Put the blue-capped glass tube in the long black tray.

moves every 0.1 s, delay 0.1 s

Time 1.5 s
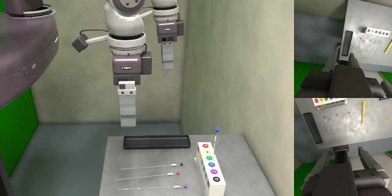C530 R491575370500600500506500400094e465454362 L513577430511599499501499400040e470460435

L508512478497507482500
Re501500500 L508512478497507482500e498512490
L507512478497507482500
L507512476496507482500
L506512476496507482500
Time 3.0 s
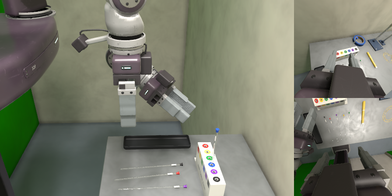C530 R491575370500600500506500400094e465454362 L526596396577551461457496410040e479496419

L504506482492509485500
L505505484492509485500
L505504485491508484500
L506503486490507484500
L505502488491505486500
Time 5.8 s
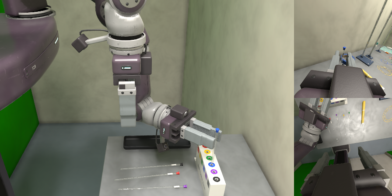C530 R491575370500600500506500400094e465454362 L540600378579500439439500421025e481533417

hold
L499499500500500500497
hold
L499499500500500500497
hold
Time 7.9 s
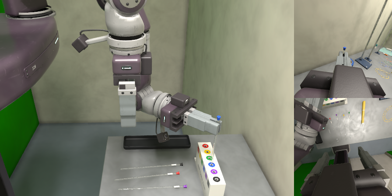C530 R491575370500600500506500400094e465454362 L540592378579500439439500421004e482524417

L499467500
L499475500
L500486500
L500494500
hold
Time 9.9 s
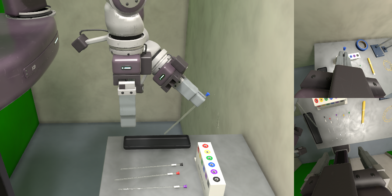C530 R491575370500600500506500400094e465454362 L533588400574560471469492405004e476485421

L490522521504492517500
L490524521504493517500
L490525520504493517500
L491525519504494517500
L491526517504494518500
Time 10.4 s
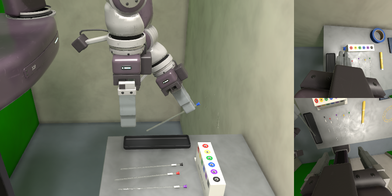C530 R491575370500600500506500400094e465454362 L529600410556581484484492402004e479486424

L491527517504494518500
L490528515504494518500
L491528513503495517500
L492528511503496517500
L493528509503496517500
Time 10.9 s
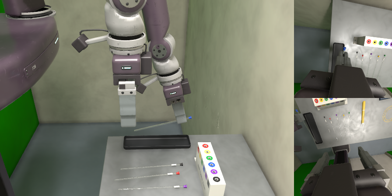C530 R491575370500600500506500400094e465454362 L524615418528596494497495400004e486494426

L494525506503496515500
L495520504503497512500
L496515503502498509500
L497509501501499506500
L498504500
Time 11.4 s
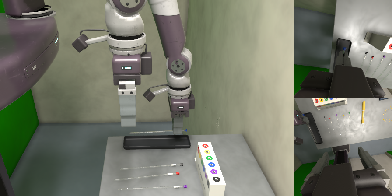C530 R491575370500600500506500400094e465454362 L521628422502600500504499400004e491506427

hold
L499499500500500500500
hold
hold
L499508500
L498515501
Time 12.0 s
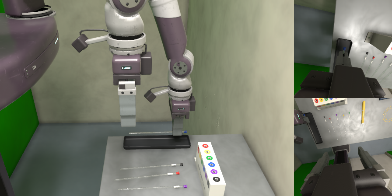C530 R491575370500600500506500400094e465454362 L521629422500600500504500400004e491508427

L498518501
L499516500
L499512500500499499500
L499507500
hold
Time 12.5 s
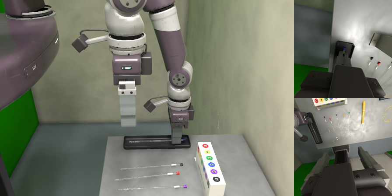C530 R491575370500600500506500400094e465454362 L521637422500600500505500400004e492516427

hold
hold
L499499500500500500515
L499499500500500500510
hold
hold
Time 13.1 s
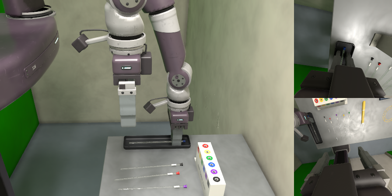C530 R491575370500600500506500400094e465454362 L521638422500600500505500400013e492517427

L499495500
L499486500
L499475500
L499464500
L499458500500500501536
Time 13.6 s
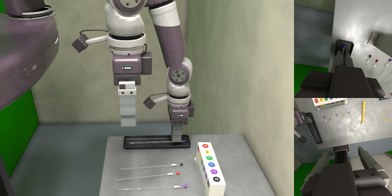C530 R491575370500600500506500400094e465454362 L521633422501600500505500400014e491512427

L499459500
L499466501
L499475501
L499485500
L499493500
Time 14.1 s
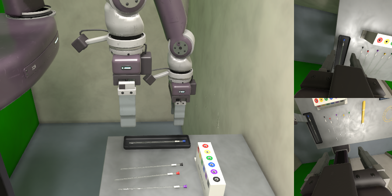C530 R491575370500600500506500400094e465454362 L521615422500600500505500400050e488495428

hold
hold
hold
hold
hold
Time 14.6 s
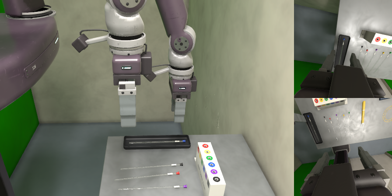C530 R491575370500600500506500400094e465454362 L521613422500600500505500400050e488494428

hold
hold
hold
hold
hold
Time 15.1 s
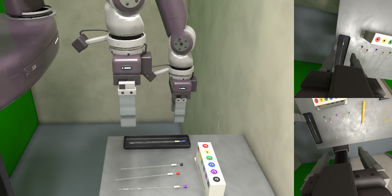C530 R491575370500600500506500400094e465454362 L521613422500600500505500400050e488494428

done
